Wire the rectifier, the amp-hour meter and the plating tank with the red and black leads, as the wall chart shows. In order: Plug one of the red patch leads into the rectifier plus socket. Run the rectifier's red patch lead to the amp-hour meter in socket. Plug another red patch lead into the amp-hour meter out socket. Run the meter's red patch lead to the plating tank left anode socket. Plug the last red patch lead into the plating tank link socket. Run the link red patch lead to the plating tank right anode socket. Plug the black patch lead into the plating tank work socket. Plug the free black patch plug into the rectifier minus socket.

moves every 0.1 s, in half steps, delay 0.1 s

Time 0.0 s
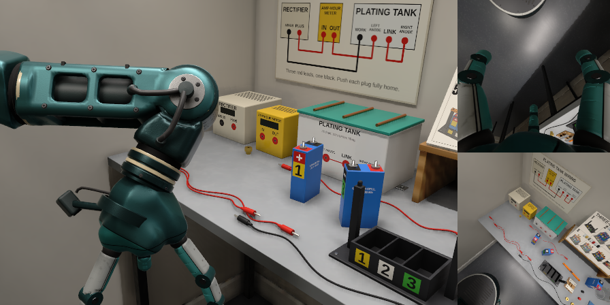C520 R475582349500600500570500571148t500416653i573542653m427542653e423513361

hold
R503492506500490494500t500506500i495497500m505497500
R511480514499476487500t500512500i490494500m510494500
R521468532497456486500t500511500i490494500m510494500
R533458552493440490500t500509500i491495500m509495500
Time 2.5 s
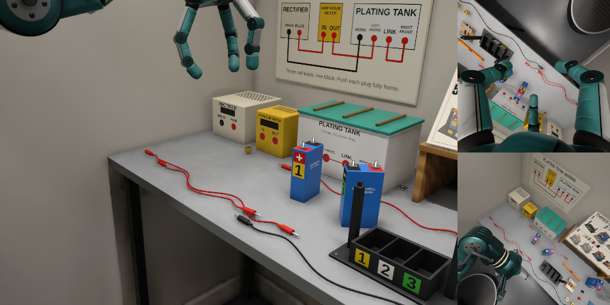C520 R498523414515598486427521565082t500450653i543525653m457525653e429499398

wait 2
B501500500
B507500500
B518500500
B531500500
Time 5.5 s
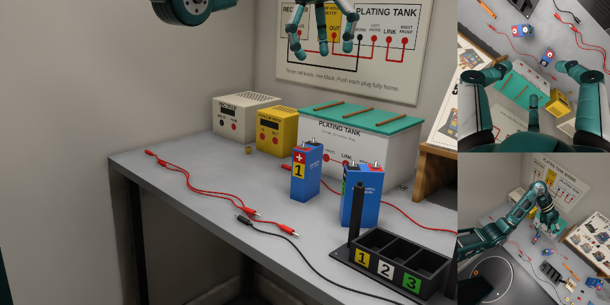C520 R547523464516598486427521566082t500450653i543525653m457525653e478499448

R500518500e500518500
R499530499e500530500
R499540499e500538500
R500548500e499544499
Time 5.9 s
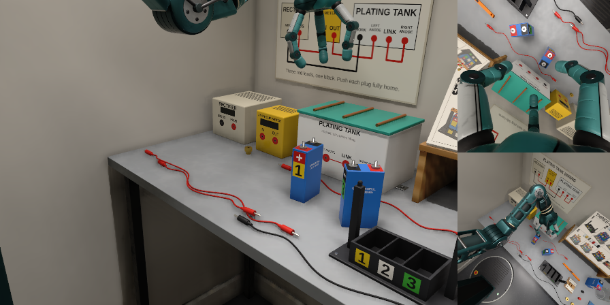C520 R547528464515598486427521566082t500450653i543525653m457525653e478502448

R501552501e499546499
R500548500e500544500
R500542500e500542500
R500540500e500542500
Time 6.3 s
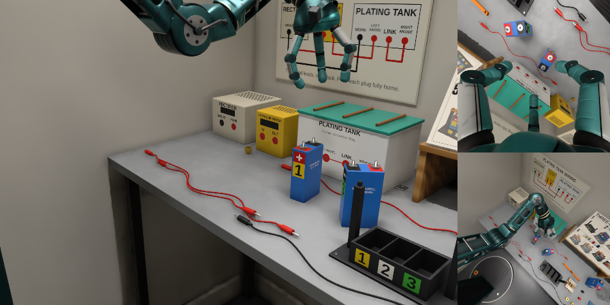C520 R547538464515598486427521566082t500450653i543525653m457525653e478512448

R500542500e500542500
R500542500e500542500
R500544500e500542500
R500540500e500542500
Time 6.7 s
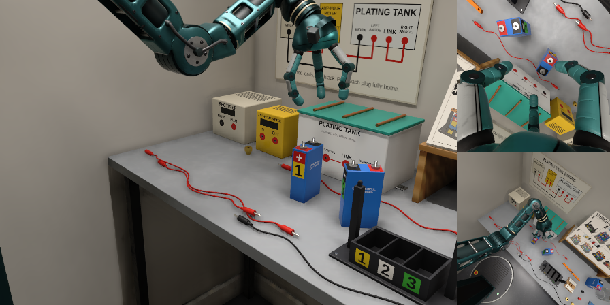C520 R547547464516598486427521566082t500450653i543525653m457525653e478521447

R500540500e500542500
R500540500e500542500
R499540499e500542500
R500540500e500542500
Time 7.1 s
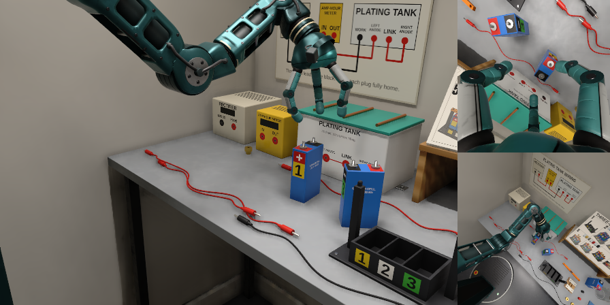C520 R547557464516598486427521566082t500450653i543525653m457525653e478532447

R500542500e500542500
R500540500e501542501
R500530500e503538503
R500516500e503524503
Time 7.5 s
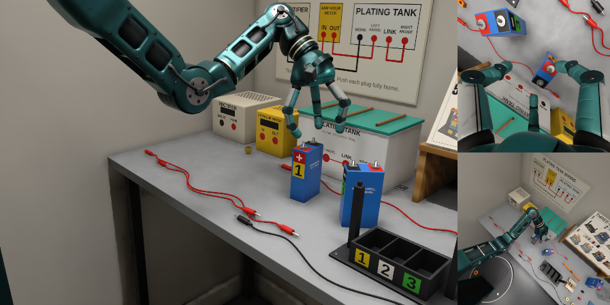C520 R547565464515598486427521566082t500450653i543525653m457525653e478539448

hold
hold
hold
hold
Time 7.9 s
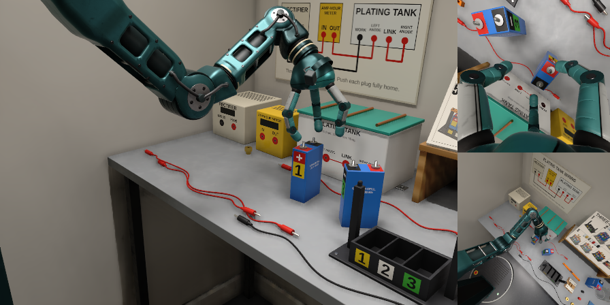C520 R547565464515598486427521566082t500450653i543525653m457525653e478542448

hold
Rt500519500i517510500m483510500
Rt500514505
Rt500526497
Rt500534486
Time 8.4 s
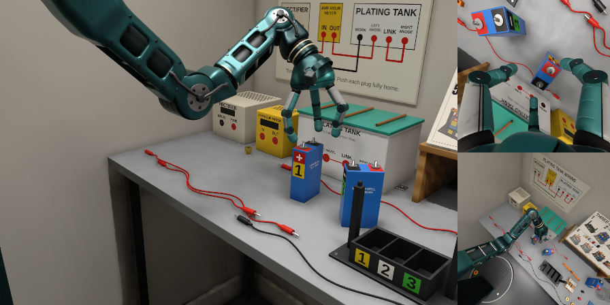C520 R547566464515598486427521566092t500463654i555531653m445531653e478542448

Rt500537480
Rt500531479
Rt500523482
Rt500519483
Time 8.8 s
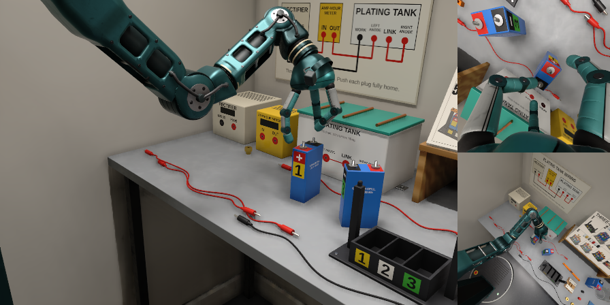C520 R547566464515598486427521566077t500503636i560534653m440534653e478542448

Rt500517484
Rt500514486
Rt500509490
Rt500503491
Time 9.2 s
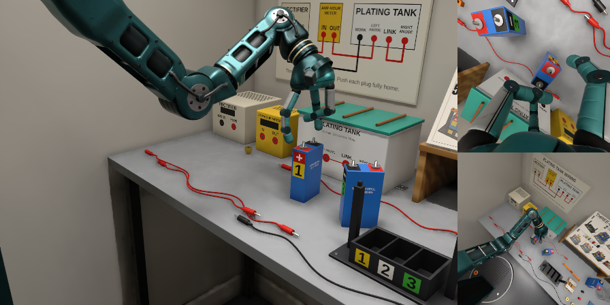C520 R547566464515598486427521566094t500528614i560534653m440534653e478542448

R500502500
R501520501500498500500t500499496
R504538501t500499496
R503546500500498500500
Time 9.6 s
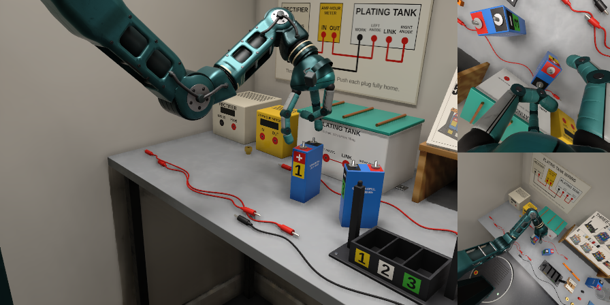C520 R547567465516598486427521565095t500529607i560534653m440534653e478542448

R503544500
R500534500t500500499
R500518500
hold
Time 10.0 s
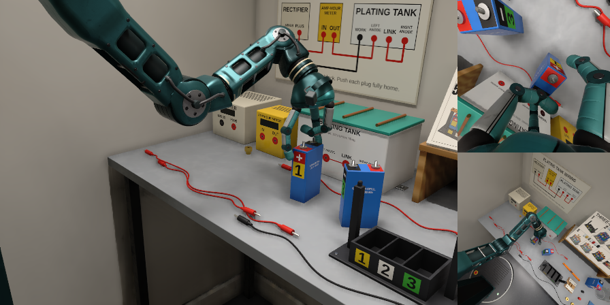C520 R548576465516598486427521565094t500529604i560534653m440534653e476544446

Rt500500501
hold
Rt500500502
Rt500501502i490494500m510494500
Rt500500501i478487501m522487501
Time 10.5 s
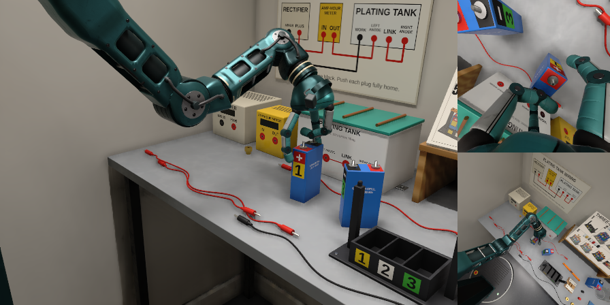C520 R548577465516598486427521565094t500529605i559534653m441534653e476545446

Rt500500498i484491503m516491503
Rt500499497i479488499m521488499
Ri479488496m520488497
Ri479488496m521488495
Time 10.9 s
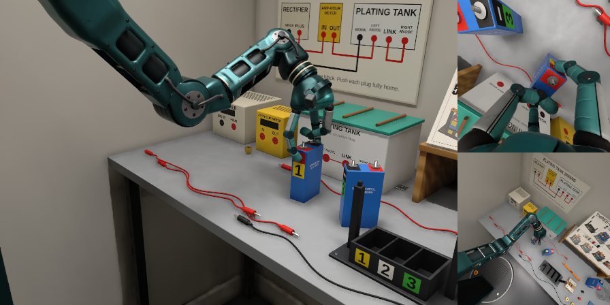C520 R548577465516598486426521564065t500528603i541524654m460523654e476545446

Ri479488495m521488495
Ri479488495
hold
Rt500500501
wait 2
R500490500
R499484499
R493484496500492500500
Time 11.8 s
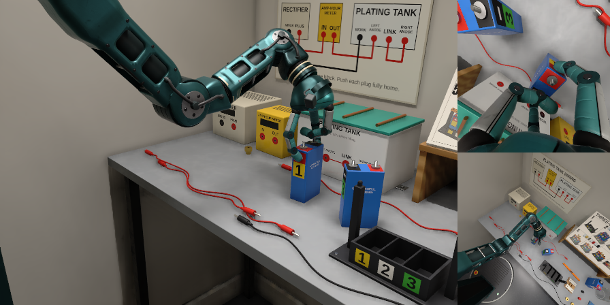C520 R548577465516598486426521564065t500528604i541524654m460523654e476545446

R482488490500482500500
R470490485500474500500
R466490483501472501500
R470492485501474501500
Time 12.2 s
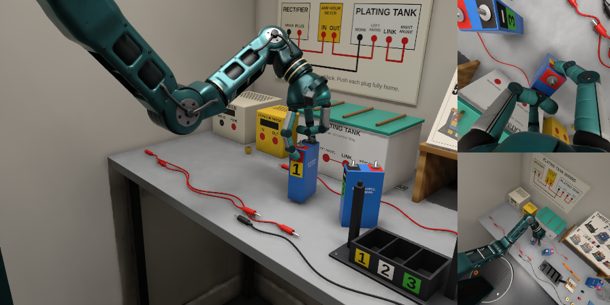C520 R545575463517598488420521556065t500528604i541524654m460523654e472549443

R479496490500480500500
R489504494500490500500
R496508499
hold
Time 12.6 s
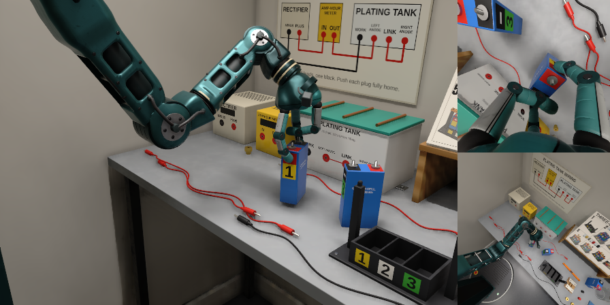C520 R540575461519598490412521543065t500528604i541524654m460523654e467553439

R499498501501500501500
R497500500
R499502499
hold
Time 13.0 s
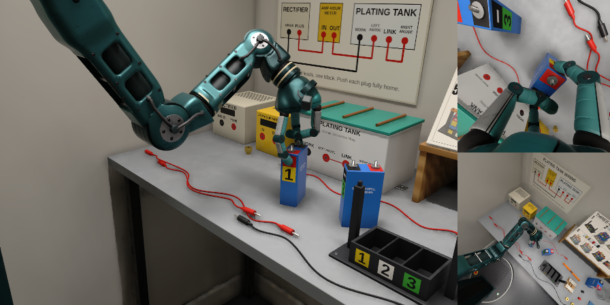C520 R540577461519598491412521543065t500528604i541524654m460523654e466554438

hold
hold
Rt500501502i505503500m495503500
Ri522513498m478513498
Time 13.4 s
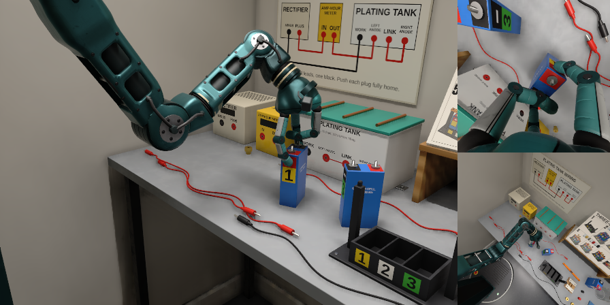C520 R540577461519598491412521543065t500528604i541524654m460523654e466554438

Rt500501502i522513498m478513498
R500504500i522513496m478513497
R500506500i507504498m491505498
R500504500i499499500m500500499
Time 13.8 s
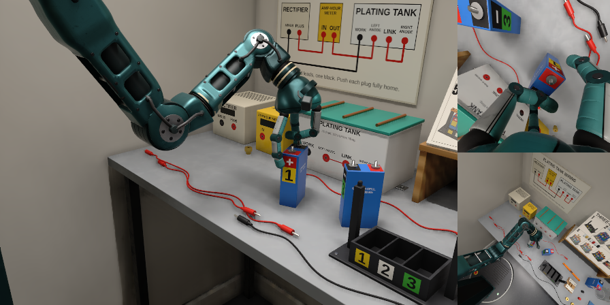C520 R540577461519598491412521543098t500530606i562536653m439535653e466554438

Ri495497501m504498500
Rt500500498
Rt500499497
hold
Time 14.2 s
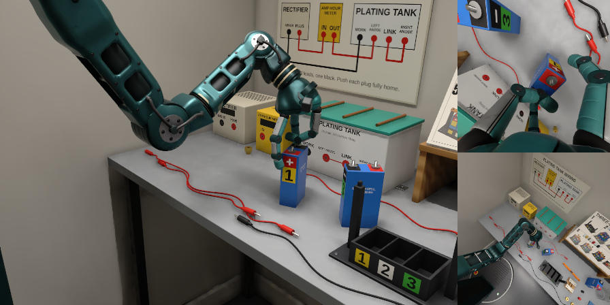C520 R540577461519598491412521543097t500529606i561535653m439535652e466554438

hold
hold
R500478500
R500456500
R500446500t500500501
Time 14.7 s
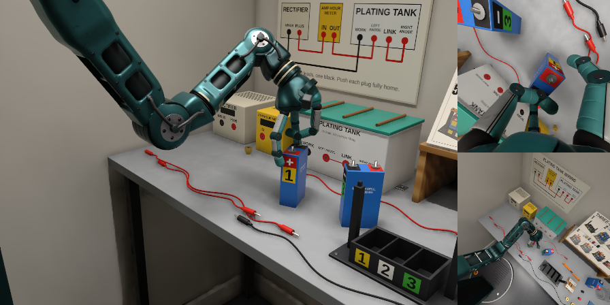C520 R540574461519598491412521543096t500529603i560535653m439535652e467553438

R499452499
R500464500t500501502
R500480500
hold
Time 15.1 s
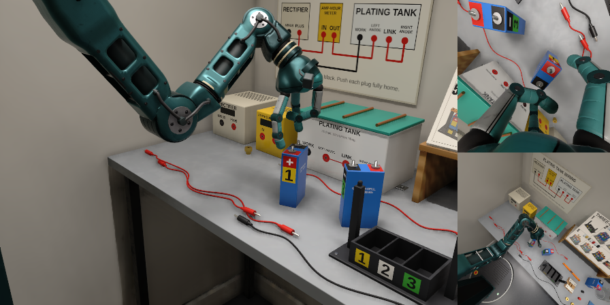C520 R540565461519598491412521543096t500529605i560535653m439535652e470551441

Rt500499498
Rt500499497
hold
Ri491495500m509495500
Ri478487501m522487501
Ri479488501
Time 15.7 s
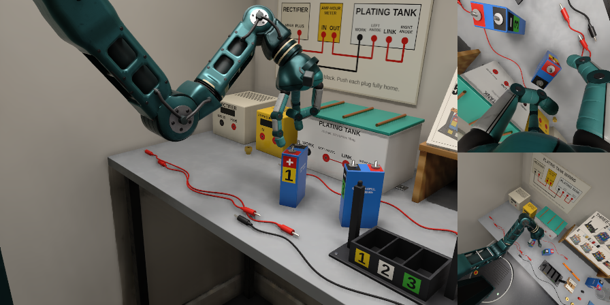C520 R540565461518598491412521543093t500529603i559534653m441534652e471550441

Rt500500501i482490501m517490501
Ri484491500m515491500
Ri484491499m515491500
Rt500501501i485491498m515491499
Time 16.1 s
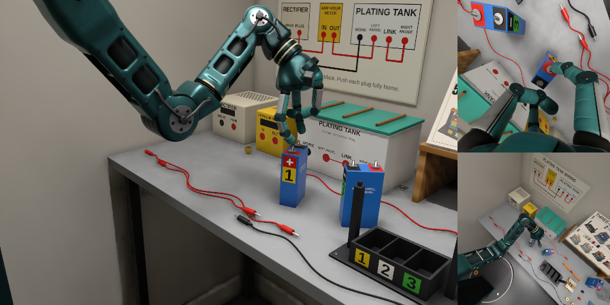C520 R540565461518598491412521543057t500529603i535520654m464521654e471550441

Rt500501502i490494499m511494499
hold
Rt500500502
hold
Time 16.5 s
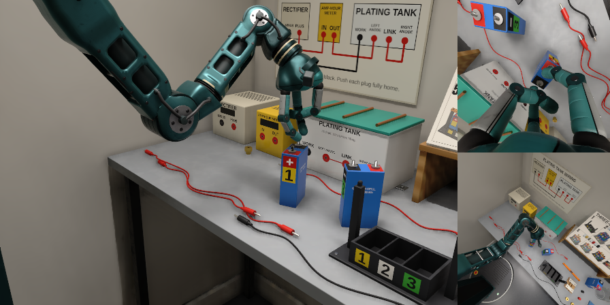C520 R540565461518598491412521543036t500530605i521512653m479512653e471550441

hold
R506488523500486497500
R513478549501472493500
R519484578501454490500
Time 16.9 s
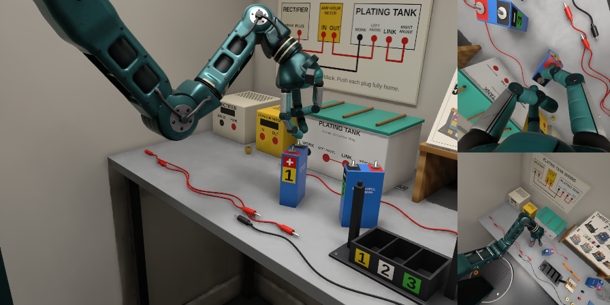C520 R541563464520598492410522537034t500529606i520512653m480512652e471550442

R522504595503440489500
R516532597501434487500
R503558590503436486500
R486576579503440486500
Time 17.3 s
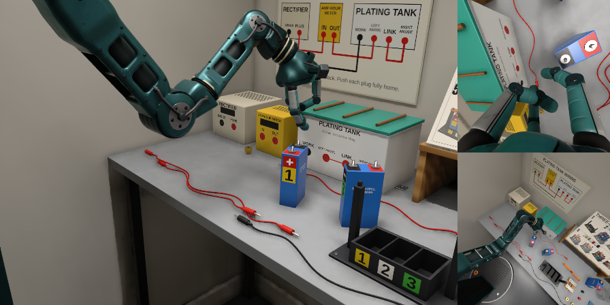C520 R545566483529596503404529497034t500529607i520512653m480512652e469550444

R476584569504444484500
R471582572506446483500
R475574576506450483500
R489558574504460484500
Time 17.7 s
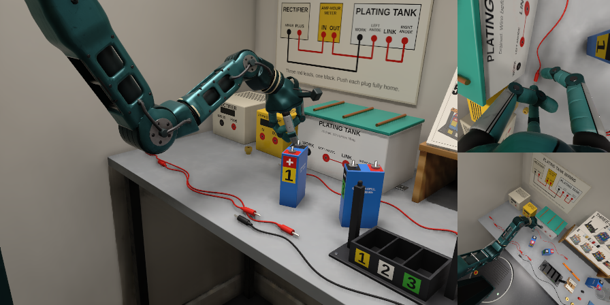C520 R540582500535592518417540461034t500529606i520512653m480512652e460556439

R503542559504474487500
R507528535504486493500
R503518514
R500508503
